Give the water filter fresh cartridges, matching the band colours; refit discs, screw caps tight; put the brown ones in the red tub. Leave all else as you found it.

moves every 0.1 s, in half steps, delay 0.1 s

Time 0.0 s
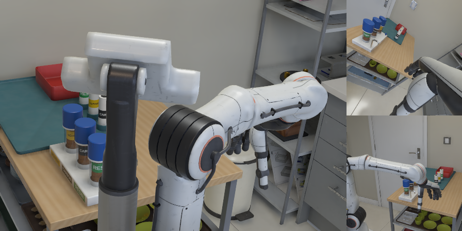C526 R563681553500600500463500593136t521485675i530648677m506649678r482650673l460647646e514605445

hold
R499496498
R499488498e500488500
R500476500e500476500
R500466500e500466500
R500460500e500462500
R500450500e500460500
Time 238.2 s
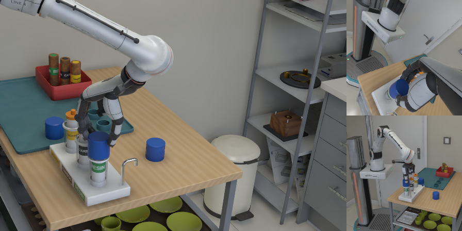C526 R467680574500600500414500551050t521531677i534603678m508601677r485561580l469560572e400581561

Rt500499500i500502500m500502500
R499500496499476498500t501499500m500502500
R498498497499440498500t501497500i500503500m500503500
R497498500499414498500t500493500i500507500m501507500r500500504l500499502
R498498501497400500500t500494500i500506500m501507500r500499506l501497508
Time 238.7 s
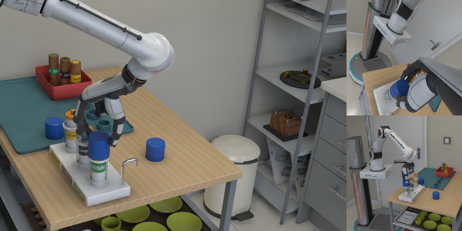C526 R466680573500600500405500531057t521528677i534606678m508605678r485561580l469560572e401582564

R497498502496396501500t500497500i500502500m501504500r501495507l501498505
R497498502496394501500r500497508l501498507
R496498501496394501500m500499500r500500505l501499506
R496496501496394501500r500501505
R497496500497394500500r500500503
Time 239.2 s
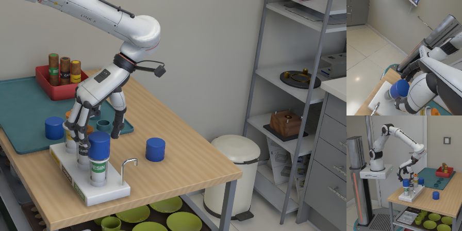C526 R466680574501600501422501438067t521523677i534610678m509611678r486558590l469556581e394577575

R497496500497394500500
R496496498497394500500r500499501l500500501
R497496500497394500500
R497496500499396498500r500500501
R494498499499398498500
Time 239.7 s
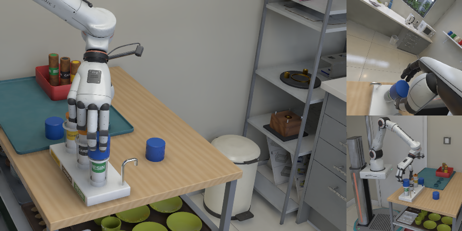C526 R466680573499600501512501401067t521523677i534610678m509611678r486557593l469556585e373563575

R494498499500402497500
R497500500500402497500
R496498498500412497500
R496498498500428497500
R497498500500442497500
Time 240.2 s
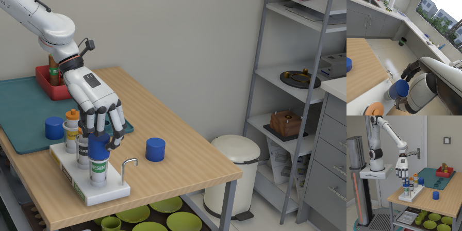C526 R466680573498600500587501450067t521523677i534610678m509611678r486557594l469556585e353556565

R499498498500468497500
R499496498502490499500
hold
R499498498502500499500
hold
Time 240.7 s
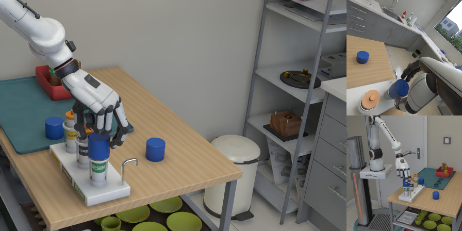C526 R466680573499600500597501476067t521523677i534610678m509611678r486557594l469556585e349555563

hold
Rt500503500i500496500m500498500
R500498500500502500500t500508500i500491500m500492500
Rt500512500i500489500m500488500
R498500501500506500500i500494500
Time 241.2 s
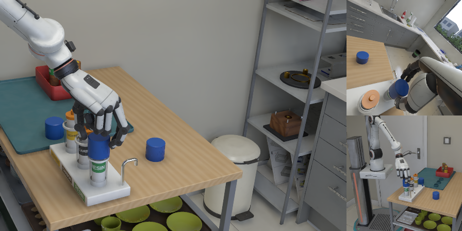C526 R466680573500600500597500475060t521526677i534606678m509608678r486557594l469556585e349555563

R498500501500526500500t500498500i499499499
R498500501500548500500t502506499i499494499m500498499r500500499l501500499
R498502501500568500500t503521495i498487497m500492497r500500496l501500497
R500500500500584500500t504535491i498481496m499486495l501501496
R501500502500592500500t504537490i498480496m499485495r500500496
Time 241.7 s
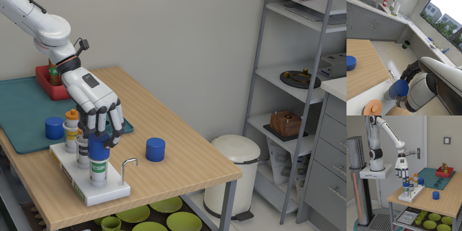C526 R465680573500600501583501444051t521529677i534602678m509601678r486557593l470556584e353556565

R501500502498598501500t504537490i498480495m499484495r500500496l501501496
R501500502500602503500m500485495r500500496
R503500500500604503500t505536490m500486495r500501496l500501497
R503500500500606503500t506533491i497483496m500487496r500501496l500501497
R503500500501606502500t506531492i497484496m500488496r500501496l500501497
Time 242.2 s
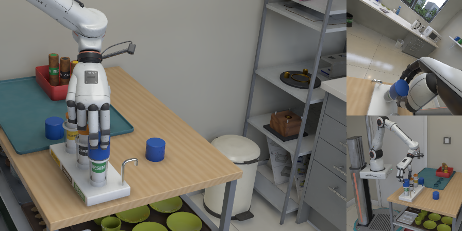C526 R465680573501600500504500400049t519529677i535600678m508599677r486557586l470557578e374564575

R504500499501604502500t506530493i498485497r499501496l500501497
R504500499501604502500t506529494m500489497r499501497l500501497
R503500498503606500500t506528494r499501497l500501497
R503500495504606499500r500502498
R503500495504606499500t506526494
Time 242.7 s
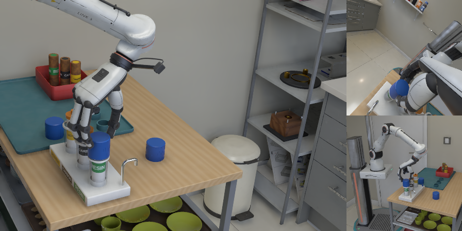C526 R466680574500600499417499444050t519530677i534601678m508600678r486559581l469559573e396578575

R503500495504606499500i498485497r500502499
R502500493504602499500t506525495m500489497
R501500492503594498500
R499500493503570498500
R499500493503532498500
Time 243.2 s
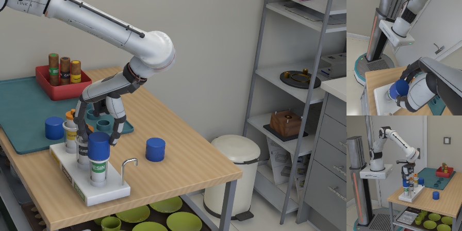C526 R466680574499600499408499538050t520530677i534602679m509600678r486561579l469559572e402582564

hold
hold
Rt504518497i498489498m500492498
Rt501506499i499496499m500497499
R498500494500498497500t500499500i500501500m500501500
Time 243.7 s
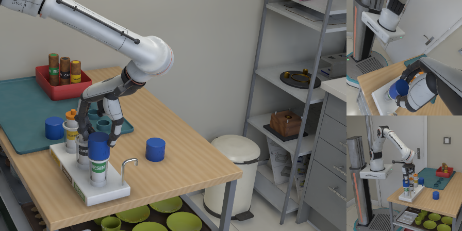C526 R466680574499600500414499551050t520530677i534602679m509601678r486561579l469559572e400581561

R498500494499492498500t500499500i500501500m500501500
R498500494499466498500t500498500i500501500m500502500
R500500497499436498500t500498500i500502500m500502500
R500498500499416498500t501495500i500506500m500504500r500499502l500499502
R498498501497408500500t501494500i500508499m501507499
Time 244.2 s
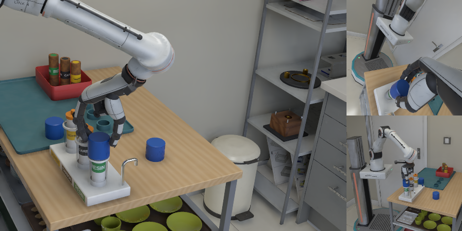C526 R466680573500600500404500527056t520528677i534605679m508605678r486561579l469559572e401582564

R496498501496406501500t501496500i500505499m501506499r500497509l501497507
R496498501496404501500i500501500m501503500r500498506l501498504
R497498502496402501500l501498508
R497496502496402501500m500499500r500500503
R497496500497404500500l501499506
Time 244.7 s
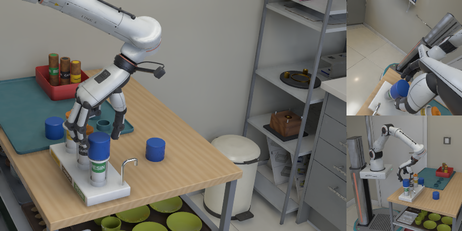C526 R466680573501600501419501441068t521522677i534611678m509611678r486558587l469556579e395578575

R496496498497404500500r500500503l501500503
R494496499497404500500r500500503
R496496501497402500500r500500503
R497498500499404498500r500500503
R497498500499406498500r500499502
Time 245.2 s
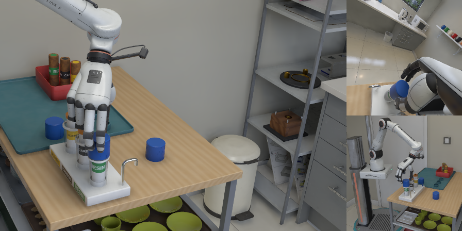C526 R466680573500600500499500400067t521522677i534611678m509611678r486558592l470556585e376565576

R496498498499404498500
R496498498499406498500
R496498498500408497500
R497498500500414497500
R494498499500426497500
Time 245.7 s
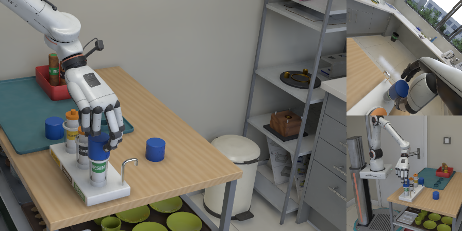C526 R466680573499600500578501437067t521522677i534611678m509611678r486557594l470556585e355556567

R496498498502442499500
R499498498502466499500
hold
hold
hold
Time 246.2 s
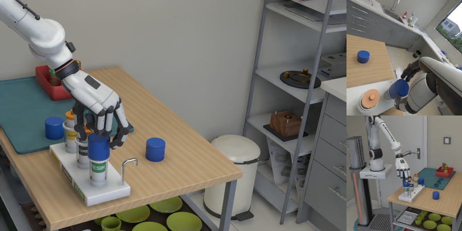C526 R466680573499600500597501478067t521522677i534611678m509611678r486557594l470556585e349555563

Rt500505500i499494500m500495500
Rt500511500i499488500m500490500
Rt500512500i500489500m500488500
R498498501500506500500t501508499i500496499m500497499r500500499l500500499
R498500501500524500500t502520496i499491498m499495498r500500496l500500496
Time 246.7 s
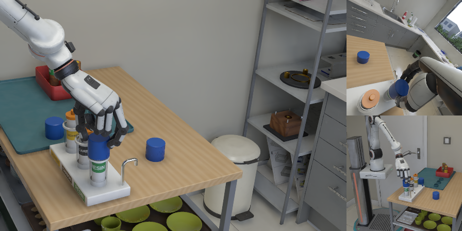C526 R466680573500600500597500477053t521528677i534603679m509602678r486557594l470556585e349555563

R500500500502546499500t503533491i498485495m499489495l501500496
R501498502502568499500t504534491i498483496m499487496r500500496l501501496
R503498500500584500500t505536489i498479495m500484495r500500496l501501496
R503496500498592501500t505536490m500485496r500500496
R504496502498594501500r500501496l500501497
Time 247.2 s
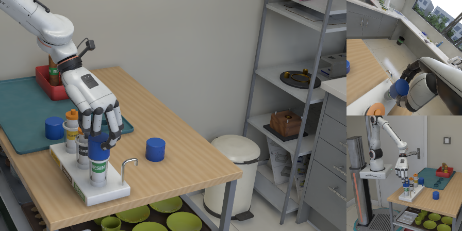C526 R465680573500600501574501433050t520531676i534602678m508601677r486557588l470557579e355556567

R504498502498594501500i497481496r500501496l500501497
R503498500498594501500
R504498499500596500500t508534491i497483496m500488496r499501496l500501497
R504498499501596502500t508532492i497484496m500488497l500501497
R504498499501596502500t508531493i497485497m500489497r499502498
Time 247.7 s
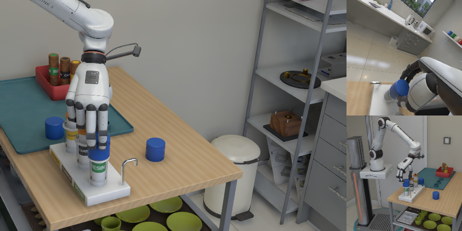C526 R465680574501600500493500400049t518530676i534601678m509601677r486558583l470558575e377565576

R504498499501596502500t508530493r500502499l500501499
R503498498503596500500t508529493m500489497r500502499
R503498495503594500500t507528493m500490497r500502499
R503500495503596500500t507527494i498485496
R503500495503596500500
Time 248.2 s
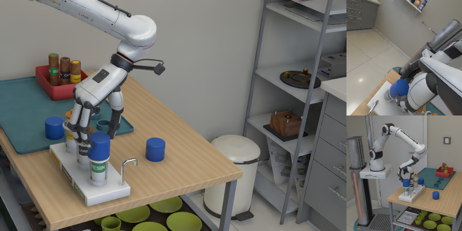C526 R466680574500600499416499445050t520530677i533602679m509601677r486560580l469559572e396579575

R502498493503596498500i498484496
R502498493503594498500t506529493i498483496m500489497
R499498493503588498500t506531492i498482496m500488496
R499498493503576498500
R499498493503546498500t506532492
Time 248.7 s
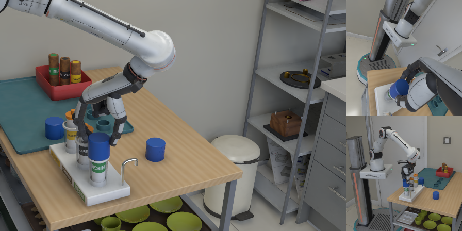C526 R466681574499600498405500532050t520531677i534603678m508601677r486561580l469560572e402583565

R498498494503516498500i498481496
Rm500487496
hold
Rt505524494i498486497m500490497
Rt502508499i499495499m500497499
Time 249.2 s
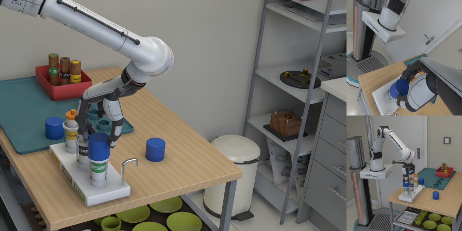C526 R467681574499600500414500551050t520531677i534603678m508601677r486561580l469560572e400581562

Rt500499500i500501500m500501500
Rt500499500i500501500m500501500
R499498496500492500500t500498500i500502500m500502500
R499498496500464500500t500498500i500502500m500502500
R499498498499432498500t501494500i500505500m500505500r500499502l500499502
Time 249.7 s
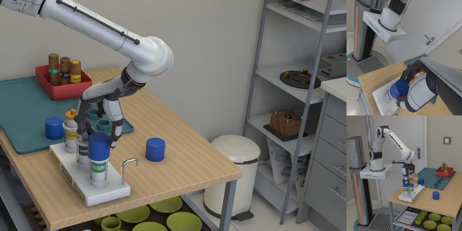C526 R467681574499600500413500549055t520529677i534605678m508604677r486561580l469560572e401582562

R497498502499412498500t501494500i500506500m501507500r500498506l500500504
R497498502497402500500i500504500m501507500r500498505l500498505
R497498502496400501500i500501500m501502501r500498509l501497508
R497498502496398501500m500499500
R496496501496398501500r500499507l501500504
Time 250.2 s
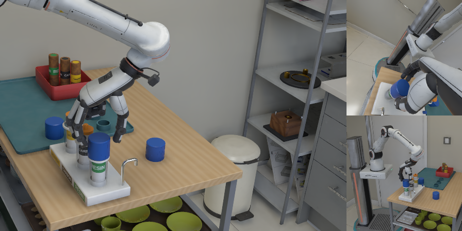C526 R467680574501600501405501470068t521523677i534611678m509613678r486558586l469557578e399581572

R494496499496398501500m500499500r500500503l501500502
R496496501497398500500r500500502l501500502
R497496500497398500500
R497496500497398500500l500499501
R494498499497400500500
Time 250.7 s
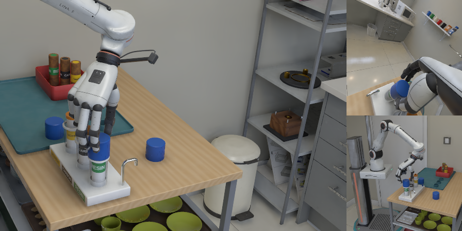C526 R466680573500600501473501404067t521522677i534611678m509611678r486557593l470556584e382569577

R494498499499400498500
R496498498499398498500
R496498498499402498500
R494498499500408497500
R494498499500418497500
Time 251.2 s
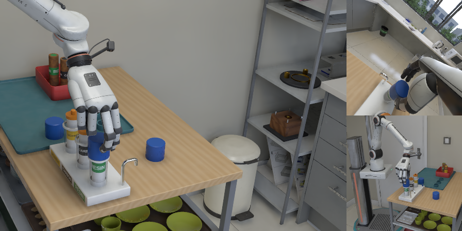C526 R466680573499600500564501423067t521522677i534611678m509611678r486557593l469555584e360558569

R496498498500428497500
R497500500502440499500
R497500500502452499500
R499498498502466499500
R500496497502484499500
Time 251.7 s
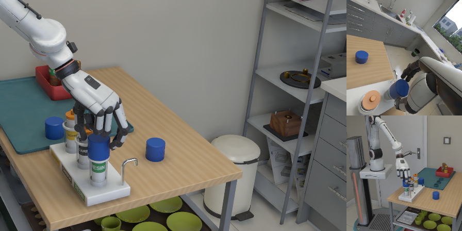C526 R466681573499600499598501478067t521522677i534611678m509611678r486557593l469555584e350555563

hold
hold
hold
Rt500505500i500495500m500495500
R497500500502502499500t500510500i500489500m500490500
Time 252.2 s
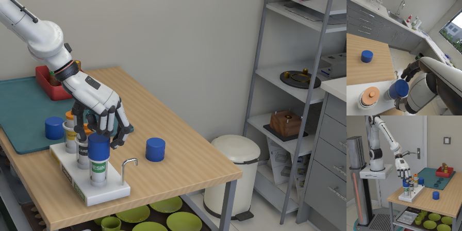C526 R466680573500600500599500485067t521522677i534611678m509611678r486557593l469555584e349555563

Rt500512500i500487500m500488500
R498500501500504500500t500511500i500493500m500489500
R498500501500518500500t501505499i499496499m500499499
R498500501500534500500t502517496i498491497m499495497r500500497l501501497
R498500501500552500500t504529492i498485496m499489495r500500496l501501496
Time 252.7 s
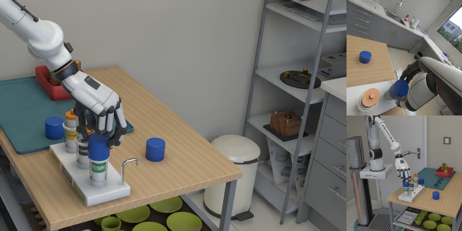C526 R466680573500600501598500478052t520529677i535603679m509601679r486557593l469555584e349555563

R500498500500568500500t504531492i498483496m499486495r500500496
R501498502500580500500t504533492i498481496m500485496r500500496l501501496
R503498500498590501500r500500496
R504498502498594501500r500501496l501501497
R504498502498598501500r499501496l500501497
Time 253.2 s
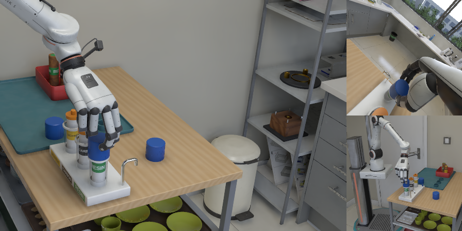C526 R465681573500600501563500422050t520530677i534601678m509600678r486557587l470557578e359557569

R504498502500602500500
R503498500501600502500t506534491r499501496l500501497
R503500500501600502500
R504500499501602502500t507534491r500501497l500501497
R504500499501602502500
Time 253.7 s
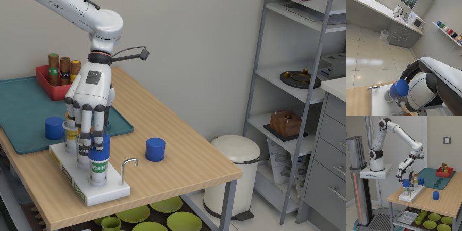C526 R465681574501600500473500404050t519530677i534601678m509600678r486558582l469559574e382568577

R504500499503600500500r500502498
R505500496503600500500
R505500496503600500500
R505500496504596499500
R503500495503588498500
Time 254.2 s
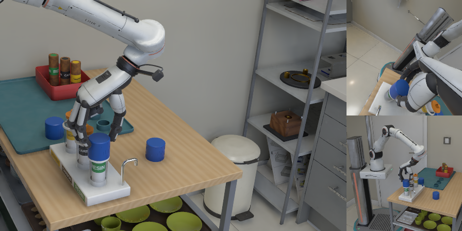C526 R466681574500600498405499469049t519531676i534602678m509601678r486560580l469559572e400582573

R501500494503576498500
R501500494503562498500t508532492m499485495r499501499
R501500494503554498500
R502500496503552498500
R500498497503536498500t511532492m499484495r500501500
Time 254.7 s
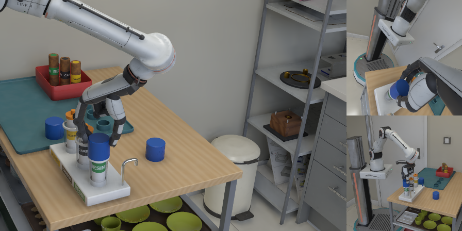C526 R466681574499600499407499536049t517531676i535602678m509602678r485561579l469559572e402583564

R499498496502516496500
R500498497500506497500t515532492i496481496
hold
Rt514529493i496483496m500485495
Rt507513498i498492498m500493498
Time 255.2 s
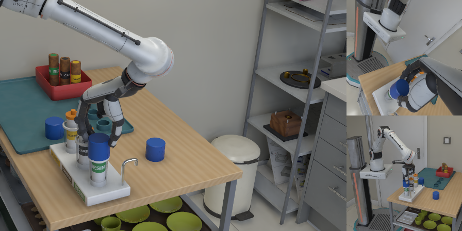C526 R466681574499600499413499549048t515532676i536602678m508601678r486561579l469559572e401582562

Rt500499500i500500499m500500501
R499498496500502497500t500499500i500501500m500501500
Rt500498500i500501500m500501500
Rt501498500i500502500m500502499
R499498498500500500500t501496500i500503500m500503500
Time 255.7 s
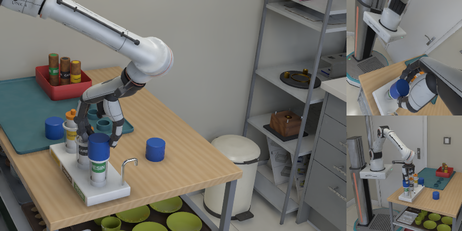C526 R466681574500600500413500550053t514530676i536604678m508604678r486561579l469559572e401581562

R499484498500488500500t503491501i499509500m500509500r500497504l501498505
R497464500500470500500t504490501i498510500m501513500r500496506l500498504
R499450506500450500500t505493500i498507500r500497510l501497508
R506448513500430500500i499502500m501502500l500499505
R516458530497418500500m500497500r500499505l501500504
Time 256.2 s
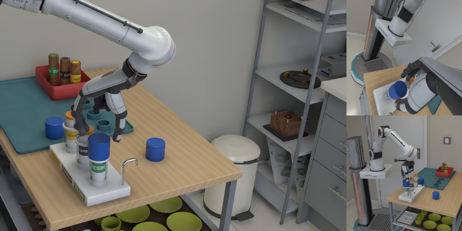C526 R467675573500600500404500530075t519520677i534615678m509617678r486557586l469557577e400581564

R528476544496412501500t501500500r500500503l501500502
R536492558496408501500r500500503l501500502
R542502566496404501500r500500503l500500502
R544508568497404500500r500500502l500500502
R545512566497406500500
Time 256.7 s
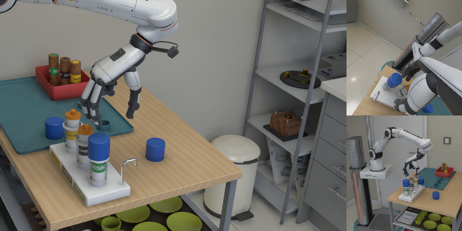C526 R475669585500600501415500448074t521519676i534614678m509614678r486557593l469556583e402586580

R543524563499406498500l501499501
R539538559498404497500l501499501
R535546554499406496500
R535550554502406496500
R535552551502406496500
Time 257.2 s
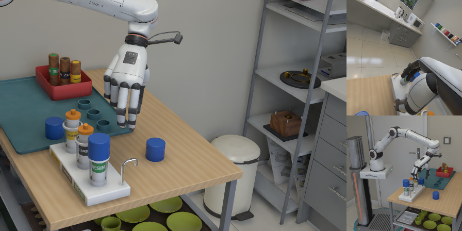C526 R487678602499600499488499401074t521519676i534614678m509614678r486557594l470555584e397585591

R535552551500406497500
R534550552502406496500
R534552552502404496500
R533550548502404496500
R530548545503406498500
